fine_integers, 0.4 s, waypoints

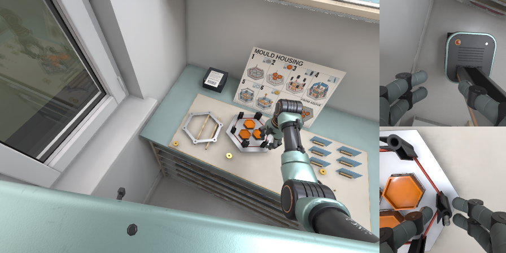R 538 -282 78, -3 -3 -100, -78 -63 5, 24, tips 0 -21 146, 12 20 147, -12 20 147. L 132 241 106, 0 0 -100, 0 -100 0, 38, tips 0 28 146, 12 -27 147, -12 -27 147. Base. Camera 120 10 826, 51 8 -86, 15 -99 0
53845,-28198,7830,27939,-13353,-219,2411,0,-2119,14576,1151,2002,14687,-1152,2000,14673,13185,24050,10643,-31397,-10,22,3834,0,2845,14567,1152,-2699,14660,-1152,-2699,14660,0,0,0

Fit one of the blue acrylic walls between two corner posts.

53793,-28208,13218,28332,-13539,23,2425,0,-2142,14599,1151,1983,14692,-1152,1981,14678,13150,24044,10649,-31392,-10,15,3837,0,2819,14560,1152,-2675,14695,-1151,-2675,14695,-9,12,2
